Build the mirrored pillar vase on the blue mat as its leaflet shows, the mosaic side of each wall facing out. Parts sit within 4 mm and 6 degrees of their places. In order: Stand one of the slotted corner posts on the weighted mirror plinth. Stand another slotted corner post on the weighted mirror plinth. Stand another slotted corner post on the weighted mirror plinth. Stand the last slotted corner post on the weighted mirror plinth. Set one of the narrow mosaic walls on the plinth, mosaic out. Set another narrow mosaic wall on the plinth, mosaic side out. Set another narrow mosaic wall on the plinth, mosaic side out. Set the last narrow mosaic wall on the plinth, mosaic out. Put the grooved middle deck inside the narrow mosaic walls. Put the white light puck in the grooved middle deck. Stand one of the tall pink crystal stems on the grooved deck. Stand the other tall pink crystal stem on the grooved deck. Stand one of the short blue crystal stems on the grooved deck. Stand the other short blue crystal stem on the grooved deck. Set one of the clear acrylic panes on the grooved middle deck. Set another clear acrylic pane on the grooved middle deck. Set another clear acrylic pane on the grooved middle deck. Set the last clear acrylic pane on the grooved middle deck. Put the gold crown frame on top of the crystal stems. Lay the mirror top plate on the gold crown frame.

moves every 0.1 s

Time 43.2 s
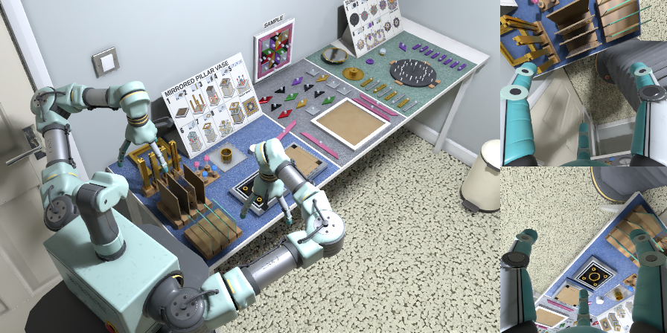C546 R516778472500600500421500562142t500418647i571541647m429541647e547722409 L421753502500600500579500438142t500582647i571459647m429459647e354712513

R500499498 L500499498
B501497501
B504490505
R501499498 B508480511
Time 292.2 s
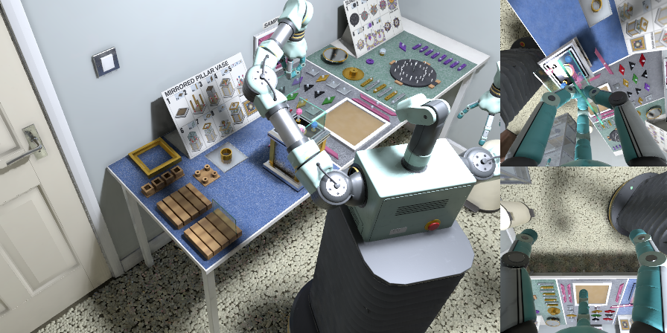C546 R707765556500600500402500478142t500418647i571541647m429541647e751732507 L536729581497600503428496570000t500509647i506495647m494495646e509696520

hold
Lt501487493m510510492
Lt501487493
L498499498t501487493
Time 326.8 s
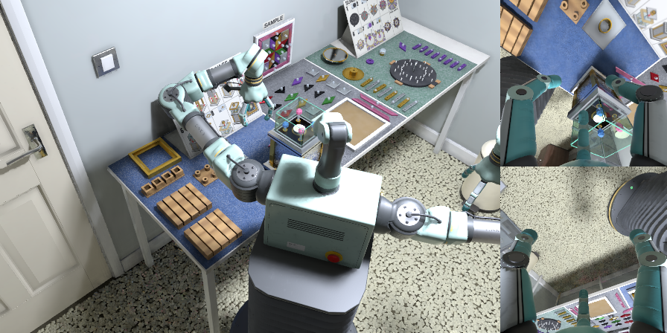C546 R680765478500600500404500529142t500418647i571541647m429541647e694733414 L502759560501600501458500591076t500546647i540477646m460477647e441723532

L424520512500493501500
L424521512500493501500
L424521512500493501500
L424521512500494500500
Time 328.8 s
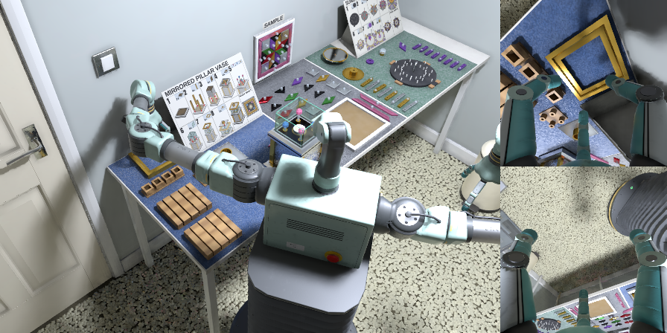C546 R679765478500600500404500529142t500418647i571541647m429541647e694733414 L406808576501600500435500576076t500546647i540477646m460477647e420740508

L500529499
L500515499
hold
hold
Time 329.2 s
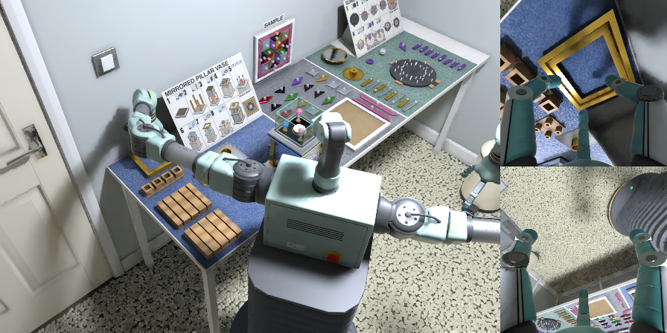C546 R679765478500600500404500529142t500418647i571541647m429541647e694733414 L406815576501600501435500576076t500546647i540477646m460477647e421742508

L501499499
hold
hold
hold
hold
hold
L501498499
hold
hold
L501498499
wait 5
L500510499
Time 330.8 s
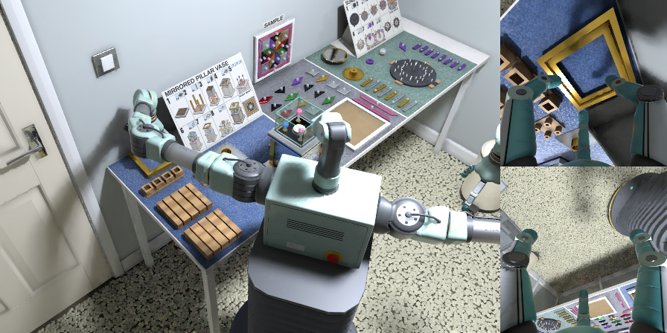C546 R679765478500600500404500529142t500418647i571541647m429541647e694733414 L407815576500600501435500576076t500546647i540477646m460477647e421742508

L500522498500500501500
L501534498
L501540499
L501537499
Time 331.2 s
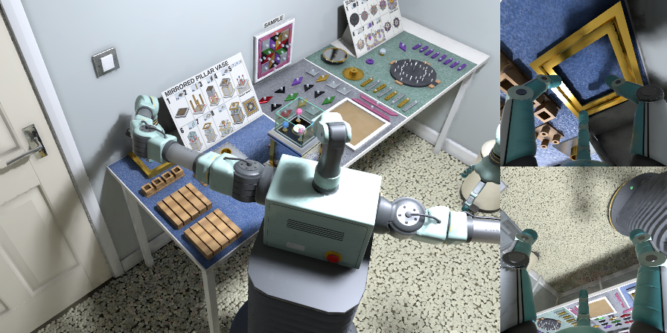C546 R679765478500600500404500529142t500418647i571541647m429541647e694733414 L407823576500600500435499576076t500546647i540477646m460477647e422744510

L500530499500500500500
L500519499
hold
hold
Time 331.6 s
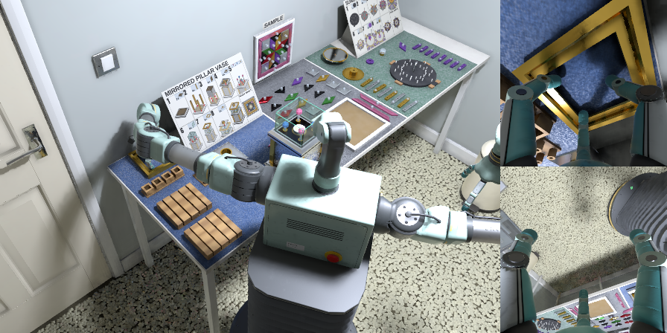C546 R679765478500600500404500529142t500418647i571541647m429541647e694733414 L407832576500600500435500576076t500546647i540477646m460477647e424748512

hold
hold
Lt500504500i504498500m497498500
Lt500513500i511494500m489494500
Lt500521500i518490500m482490500
